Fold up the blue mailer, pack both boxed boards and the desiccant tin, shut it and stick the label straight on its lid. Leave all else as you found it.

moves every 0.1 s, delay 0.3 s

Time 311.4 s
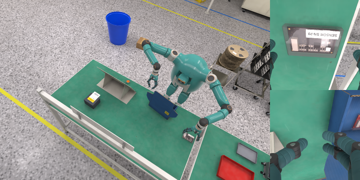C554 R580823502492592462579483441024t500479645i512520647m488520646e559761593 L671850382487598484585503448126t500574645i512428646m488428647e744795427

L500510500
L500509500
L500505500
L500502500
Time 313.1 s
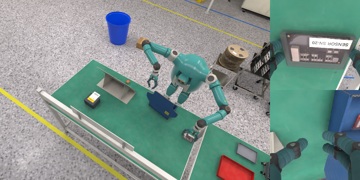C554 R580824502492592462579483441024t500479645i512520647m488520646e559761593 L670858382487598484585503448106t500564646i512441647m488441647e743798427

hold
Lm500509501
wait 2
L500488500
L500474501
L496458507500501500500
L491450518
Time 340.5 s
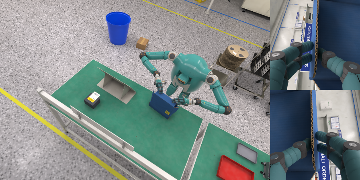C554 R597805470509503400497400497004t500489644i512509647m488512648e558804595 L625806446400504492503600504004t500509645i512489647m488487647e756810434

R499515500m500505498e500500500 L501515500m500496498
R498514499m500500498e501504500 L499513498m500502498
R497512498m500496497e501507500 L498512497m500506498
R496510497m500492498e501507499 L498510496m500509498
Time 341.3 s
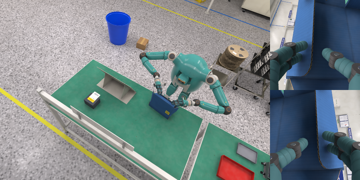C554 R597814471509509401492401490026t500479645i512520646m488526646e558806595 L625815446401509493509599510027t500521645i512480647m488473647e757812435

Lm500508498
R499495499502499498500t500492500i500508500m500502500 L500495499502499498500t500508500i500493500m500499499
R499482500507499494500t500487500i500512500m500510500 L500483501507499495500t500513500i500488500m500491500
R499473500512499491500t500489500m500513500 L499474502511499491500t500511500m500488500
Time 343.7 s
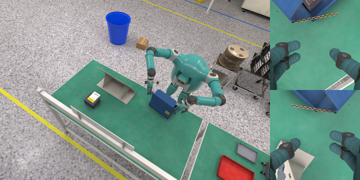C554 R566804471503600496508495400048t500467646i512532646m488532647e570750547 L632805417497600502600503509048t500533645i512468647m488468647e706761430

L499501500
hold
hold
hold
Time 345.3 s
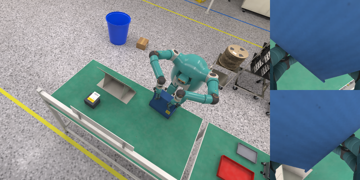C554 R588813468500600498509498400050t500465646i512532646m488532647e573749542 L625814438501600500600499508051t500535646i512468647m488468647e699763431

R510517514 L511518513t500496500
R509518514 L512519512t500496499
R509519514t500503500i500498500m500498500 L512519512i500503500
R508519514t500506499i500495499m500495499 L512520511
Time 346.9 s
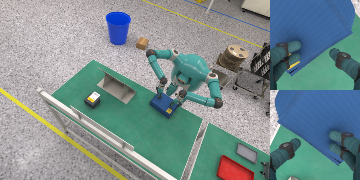C554 R598833483501600499509499400048t500467646i512532647m488532647e567754548 L638834451501600501600499509048t500533646i512470646m488468647e709771427

R487477487i500499500 L490477485i500499501
R486478486 L490478484i500498500
R487477487 L490477484i500498500
R491475492e506489499 L494474488
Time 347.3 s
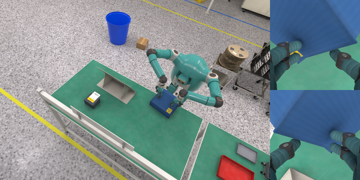C554 R594823479501600499509499400048t500467646i512533647m488532647e568752548 L635824446501600501600499508047t500533645i512470647m488468647e707767428

R494474496 L498474494
R498483499 L500483498
hold
R499500500
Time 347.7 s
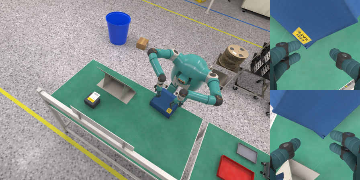C554 R589812475501600498509498400048t500467646i512532647m488532647e571748548 L632813441501600501600499508048t500533645i512469647m488468647e705763430

hold
hold
hold
R510496501500507500500t500492500i500508500m500508500 L491504494498513504500
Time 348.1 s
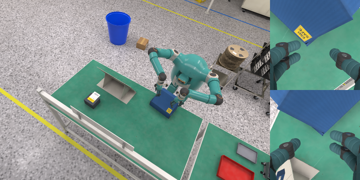C554 R589811475501600499509499400048t500467646i512532647m488532647e571747548 L632812440501600500600499508048t500533645i512469647m488468647e705762430

R520492502500514500500t500487500i500513500m500513500 L482508489496526508500
R524490502500515500500 L480509487495530509500
R524490502500515500500 L480509487495529509500e500507498
R524491502500516500500 L479509487495530509500
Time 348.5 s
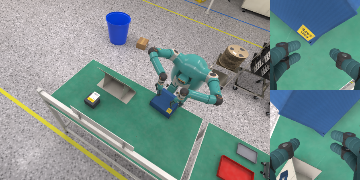C554 R593809476501600499499499400060t500461646i512538647m488538647e572746547 L628813438495600498599505489048t500533645i512469647m488468647e705764429

R523492502501516500500e510489495 L479509487495530509500
R523494501500515500500e511487496 L479510487495530509500
R523498500500515500500 L479512489495530509500
R524503498500515500500 L478517492495530509500
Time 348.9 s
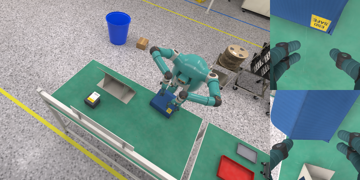C554 R604805477500600499475499403073t500454646i512545647m488545647e576741545 L618817433480598497583515446048t500533645i512469647m488468647e704768429

R524506496500515499500 L476519494495530509500
R524512495500516499500 L474527499495530509500
R523515494500515500500 L473533504496529509500e487523504
R520516494500512500500 L479536507496525507500
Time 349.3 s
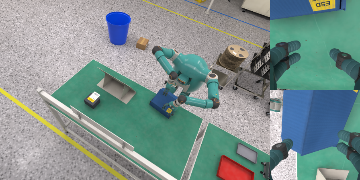C554 R614806476501600499454500411073t500454646i512545647m488545647e580738541 L608824429467594503548520415048t500533645i512469647m488468647e702777428

R515516495500510500500 L487535509496518506500
R508516498 L496533510498510503500
R503512499 L503524508
R501507500 L504514505
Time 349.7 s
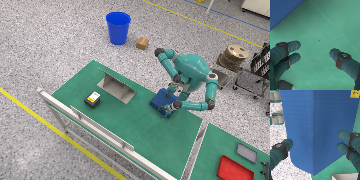C554 R623813473501600500437500422073t500454646i512545647m488545647e585738535 L599839432459590512512518402048t500533645i512469647m488468647e697787430

R500503501
L501500500500500500500
R499500500500501500500
hold
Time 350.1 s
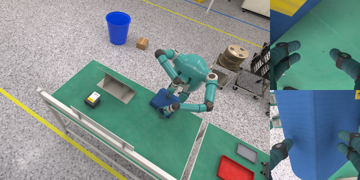C554 R624816473501600499437500423073t500454646i512545647m488545647e585740534 L599846435458590512509518402048t500533645i512469647m488468647e699791430

R500500500
R500501500500500499500
R499507498503500497500
R497512496505500496500
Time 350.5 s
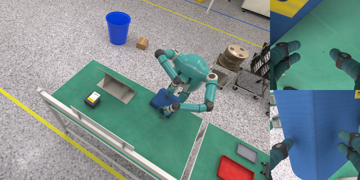C554 R624816473501600500436500423073t500454646i512545647m488545647e585740534 L600846435458590513509518402048t500533645i512469647m488468647e699791430

R496515495
R496515495e500507495
R497514495497500503500e503500497
R496514495494500505500
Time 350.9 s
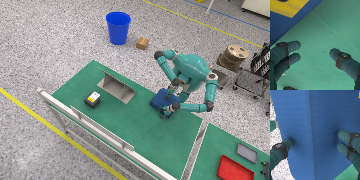C554 R623820472505600504436507423074t500454646i512545647m488545647e584744532 L600846435459590513509518402048t500533645i512469647m488468647e699791430

R495513494494500505500
R494513493495500504500
R496514496494499504500t500503500 Li500499500
R499515499493500505500t500504500
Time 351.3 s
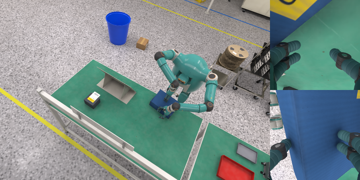C554 R621826469500600498436499423076t500452646i512545647m488545647e585745531 L600846435458590512509518402048t500533645i512469647m488468647e699791429

R502514503492500506500t500505500
R504512505492500507500t500506500 Li500498500
R503507504t500504500i500499500m500499500
Rt500505500i500495500m500495500
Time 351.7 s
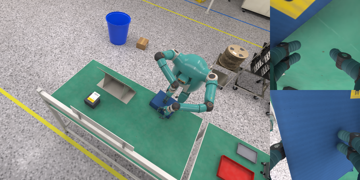C554 R621832469493599489437487424077t500451645i512545647m488545647e585744530 L599846434458590513509518402048t500533645i512469647m488468647e699791429

Rt500506500i500493500m500493500 Li500497500
R500501500500500500500
hold
hold
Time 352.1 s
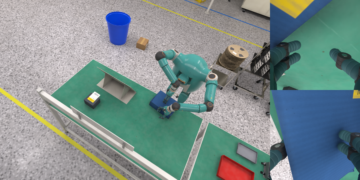C554 R621834470489598485437481424076t500452645i512546647m488546647e587743530 L600846434459590513509518402048t500533645i512469646m488468647e699791429

R501500502503500497500t500503500i500497500m500497500 Li500497500
R502500503506500495500t500501500i500499500m500499500
R502502503508500494500t500498500i500501500m500501500
R501503502508500494500t500497500i500502500m500502500
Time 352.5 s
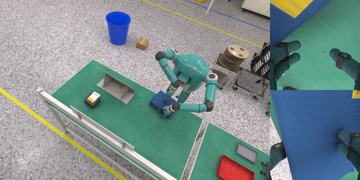C554 R621834470490598486437483424075t500453646i512545647m488545647e586743530 L600846435459590513509518402048t500533645i512468646m488468647e699791429

R501504501507500494500t500497500i500503500m500502500e498509496
R500505500506500495500t500494500i500507500m500507500
R500506500506500496500t500487500i500516500m500516500
R500507500506500495500i500517500m500517500
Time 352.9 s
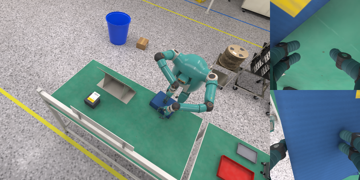C554 R622834470498600494436494423082t500449646i512548646m488548646e585746529 L600846435459590513509518402049t500533645i512468646m488468647e699791429

R500508500505500496500i500514499m500514499 Li500498501
R499508500504500497500m500508499
R500507500
R500507501503500498500i500501500m500501500 Li500499500
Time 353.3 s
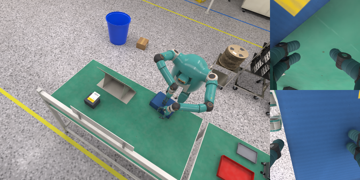C554 R622836470503600501436502423111t500437646i512566646m488565646e584750528 L600846435459590513509518402049t500533645i512467647m488468647e699791429

R500506501i500499500m500499500
Ri500497500m500498500
R500504500t500501500i500496500m500496500
Ri500495501m500495501
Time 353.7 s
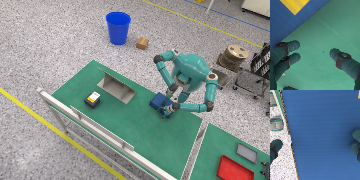C554 R622838470504600502436504423115t500436645i512568646m488568646e584751527 L600846435459590513509518402049t500533645i512467647m488468647e699791429

R500503501i500495501m500495501 Li500499500
Ri500494502m500494502
R500501502t500501500i500491501m500492501 L499497499t500496501i500504500m500505500
R501489502t500509500i500484501m500485501 L497478495t500488501i500512500m500512500
R499475501502499498500t500509500i500485501m500485501 L497458492500498500500t500488500i500513500m500512500
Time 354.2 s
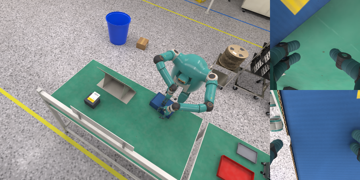C554 R622838470504600502436504423112t500437645i512567645m488567645e584752527 L600846435459590513509518402049t500533645i512467647m488468647e699791429

R491464496498498498500t500508500i500486501m500487501e495484515 L509454491501490498500t500488500i500513500m500512500e507472497
R481462494494498497500t500505500i500487500m500487500e489484522 L523464493501482496500t500493498i500505499m500505499e519473494
R469460490489496496500t500504500i500488500m500488500e481489530 L531474495502478496500t500497500i500504500m500503500e526478494
R460461487486495495500t500506500i500488500m500488500e476495534 L534481496502477496500t500495498i500505498m500504498e528482495
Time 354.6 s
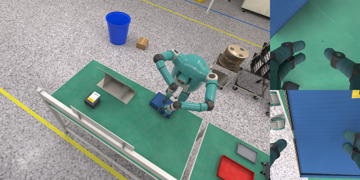C554 R620829470505600502437505422088t500446646i512551647m488551647e583748530 L600832432459591510515518403025t500521646i512480647m488480647e699784429

R457461486484494495500t500508500i500488500m500488500 L536484496502477495500t500489496i500509497m500509497e527483496
R456462486484494495500t500510500i500488500m500488500 L539487497503477494500t500498500i500502500m500502500e527484497
R456460485484494495500t500510500i500488500m500488500 L543485498502477495500t500497499i500503499m500503499
R456461485484494495500t500510500i500495500m500490500 L548487500502477495500t500506503i500496502m500496502
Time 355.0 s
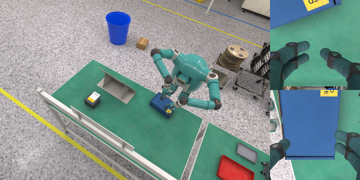C554 R604811464512598482443492419067t500452646i512536647m488537647e574745545 L615823429463593499548518414011t500514644i512486645m488485645e711775426

R456464486482493495500t500512500i500495500m500495500 L551491502502479495500t500505502i500497501
R456466486479493494500t500512500i500497500m500496500 L552492503502481496500
R459471487477492493500i500499500m500499500 L552493505502482496500
R461476487476491493500t500505499i500494499m500494499e487521514 L553494505502482496500
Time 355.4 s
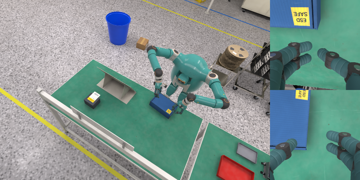C554 R585793458521589459449474418044t500465646i512526647m488525647e567748555 L636817428472595490575515436013t500515645i512486646m488485646e727768426

R462479487476491493500t500503500i500499500m500499500e490523510 L553495504502483496500
R463480487475492493500t500505499i500497499m500496499 L553494504502483496500
R464480488475492493500t500511497i500493498m500493498 L553493505502483496500
R466484488477492493500t500501500i500501500m500502500e498533483 L549495504502484496500
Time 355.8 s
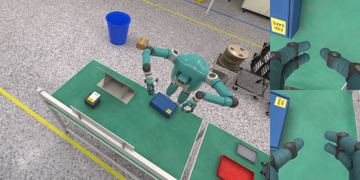C554 R567781452535567435456450425031t500473645i512522646m488521646e561758561 L660814429480597486590512459016t500517646i512484646m488484647e746764429

R479491492486495496500t500498501e500523485 L531497502502490497500
R494498497495498499500
Ri500502501
L499499500
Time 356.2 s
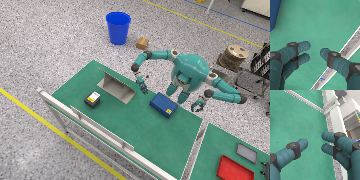C554 R553773448547541422458433439026t500478645i512521646m488521646e560769557 L679812431488598484598509480016t500517646i512484646m488484647e761761436

hold
R500501500
hold
R500502500
